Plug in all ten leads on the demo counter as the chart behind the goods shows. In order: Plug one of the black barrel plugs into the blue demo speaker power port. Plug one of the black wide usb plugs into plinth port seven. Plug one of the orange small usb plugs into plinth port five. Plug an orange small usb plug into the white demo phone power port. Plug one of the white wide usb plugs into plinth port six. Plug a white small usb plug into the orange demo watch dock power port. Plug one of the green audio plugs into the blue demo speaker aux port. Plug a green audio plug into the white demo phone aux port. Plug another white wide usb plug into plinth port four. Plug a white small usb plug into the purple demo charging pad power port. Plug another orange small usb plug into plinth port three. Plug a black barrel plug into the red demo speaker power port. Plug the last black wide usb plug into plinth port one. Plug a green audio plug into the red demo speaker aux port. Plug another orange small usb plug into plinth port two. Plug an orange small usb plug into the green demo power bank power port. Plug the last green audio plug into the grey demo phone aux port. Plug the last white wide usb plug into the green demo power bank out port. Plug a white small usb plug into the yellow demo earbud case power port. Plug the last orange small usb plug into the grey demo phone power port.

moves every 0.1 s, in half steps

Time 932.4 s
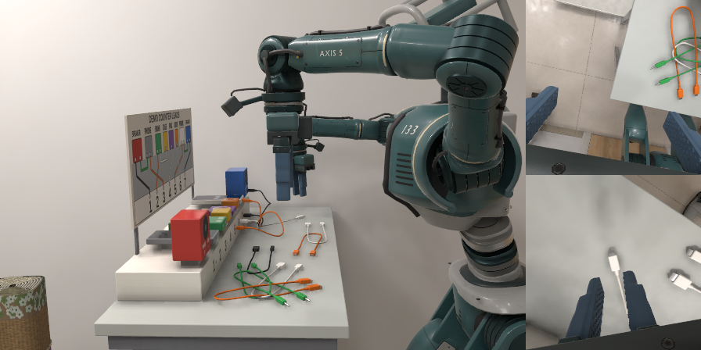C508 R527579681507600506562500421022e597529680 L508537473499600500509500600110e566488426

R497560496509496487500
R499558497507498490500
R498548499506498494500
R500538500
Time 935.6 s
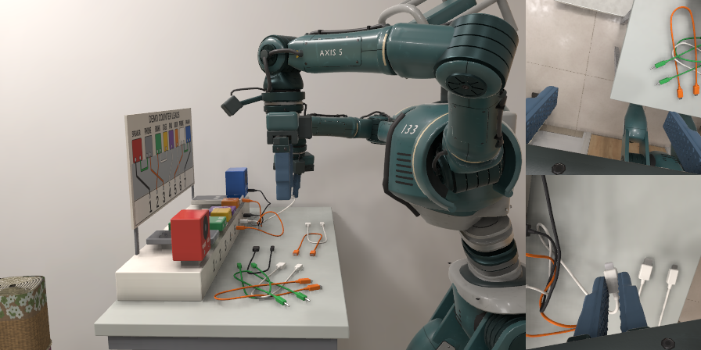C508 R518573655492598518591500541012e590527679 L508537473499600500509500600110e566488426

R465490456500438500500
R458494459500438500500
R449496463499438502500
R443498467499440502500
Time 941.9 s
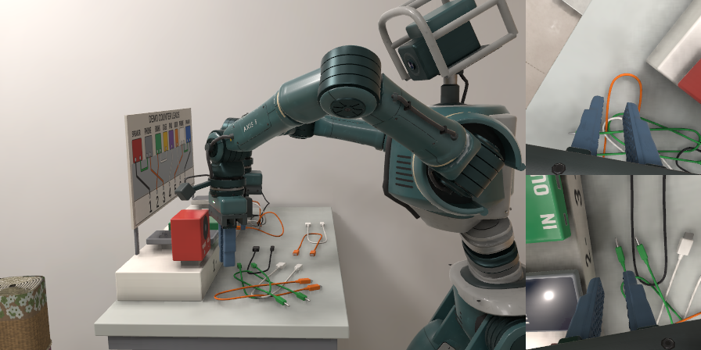C508 R482572558493600503600507504017e524515620 L480575501495600499469499595022e531495450

R504528502504494505500 L507536499497498510500
R504546500506490506500 L509554500496498511500
R504560500508488507500e495518493 L509564500495498513500
R504562502508490507500e494518490 L505560498497498510500
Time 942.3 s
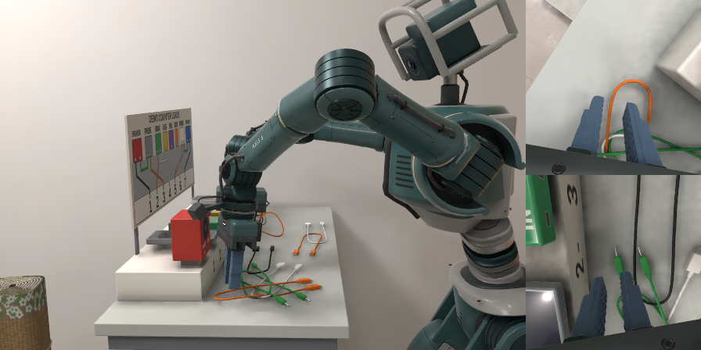C508 R483583558489599507599510512016e524519620 L482587501486599496468500595022e529496451

R502558501506492506500e495522493 L503548499499498506500
R503550499e495522493 L500532500
R502538501502498501500 L500520500
R500524500 L500508500
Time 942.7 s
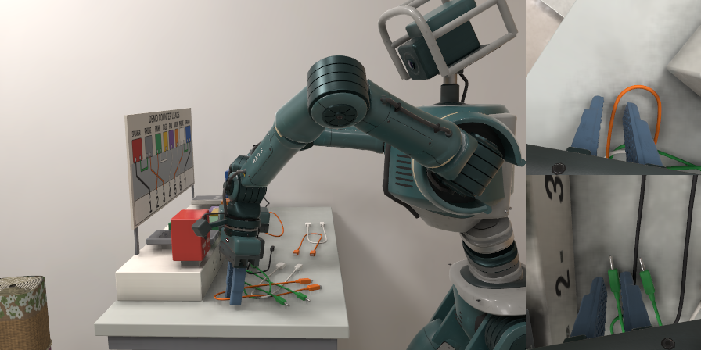C508 R483593558487599510598512515016e523523618 L482594501485599495467499594022e527498452

R500514500
R500508500
hold
hold
R501502498500500500484 L498500499500500500478
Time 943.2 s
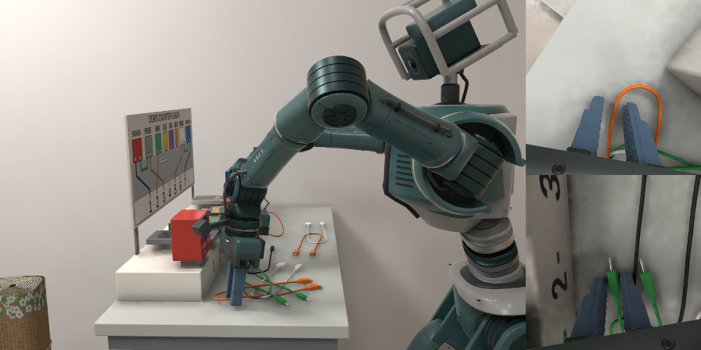C508 R483594558487599510598512515016e523524618 L482594501484599495467499594022e527498452

R502500496
L500500500
hold
hold
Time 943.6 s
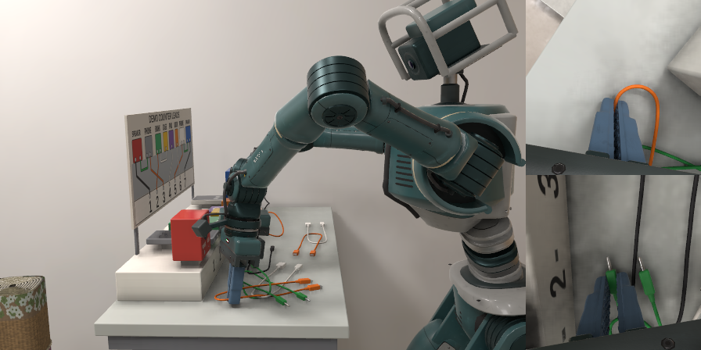C508 R483594557487599510598512515009e523524618 L482594501484599495467499594002e527498452

hold
R500484500
R504466505
R525450521500496500500
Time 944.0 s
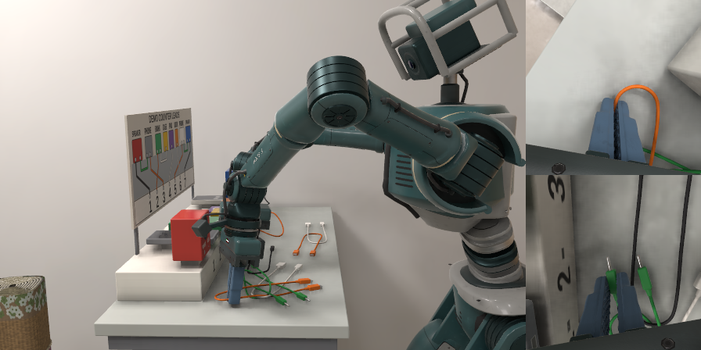C508 R485589558486599510598512515009e523522619 L482594501484599495467499594002e527498452

R549442540501490498500
R563442555502486496500e530458571
R568446567502484496500
R562452579502480496500
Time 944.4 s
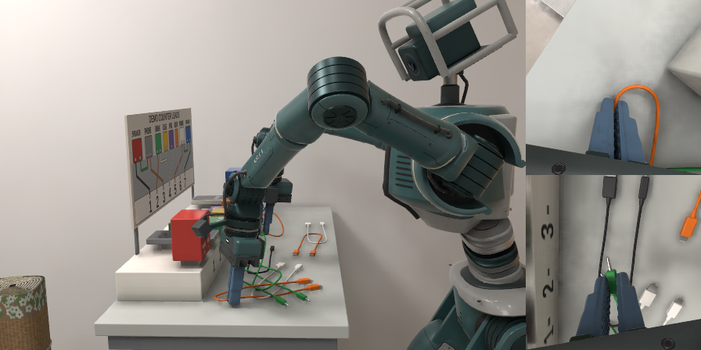C508 R498577571486599509596511527009e529514634 L482594501484599496467499594002e527498452

R548458592501476494500
R532466600501474494500
R522472605502472496500e570496588
R516478609504470497500
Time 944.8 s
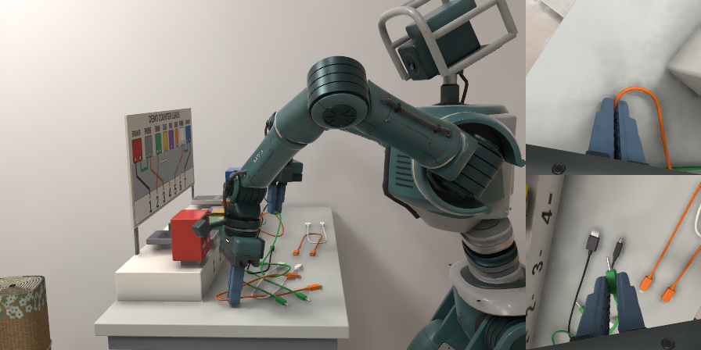C508 R505570593487599506588509546009e543512654 L482594501484599495467499594002e527498452

R509480609504470497500
R502484610502468496500
R497488610502468496500
R492492612504466497500
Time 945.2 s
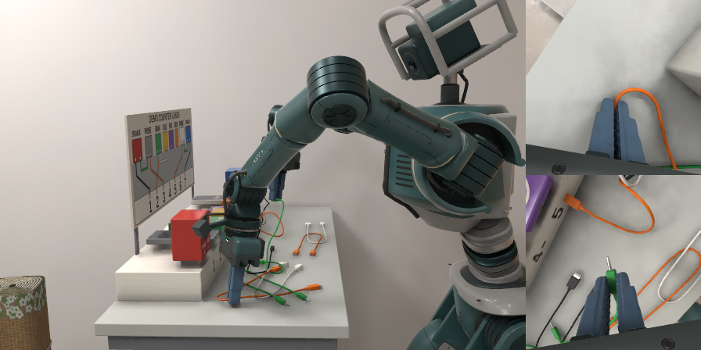C508 R506567617487599504575507566009e561516669 L482594501484599495467499594002e527498452

R488496610504464497500
R486498610504462497500e556512526
R484498610503462499500
R484498610503462499500
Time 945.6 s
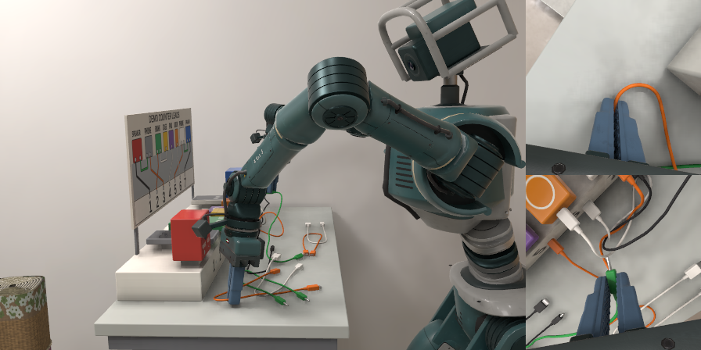C508 R503566641487599502554505584009e574520675 L482594501484599495467499594002e527498452

R484500610504462500500
R481500610504462500500
R482500609503464499500
R480500608504464497500
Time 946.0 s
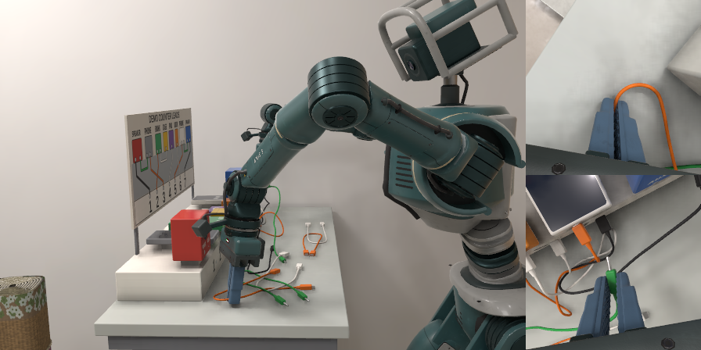C508 R499566665488599500528503596009e579523677 L482594501484599495467499594002e527498452

R478502604504466500500e492496498
R476518587504472500500e487494495
R476532565504480502500
R481534535502488501500
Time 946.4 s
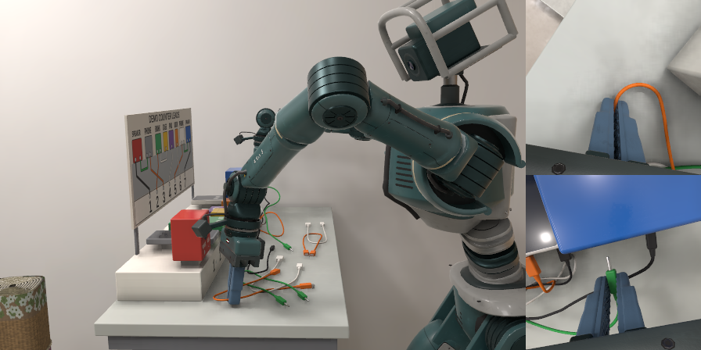C508 R495571683487599500510502599009e576523676 L482594501484599495467499594002e527498452

R489528512
R496516500
R498506499502500501500
hold
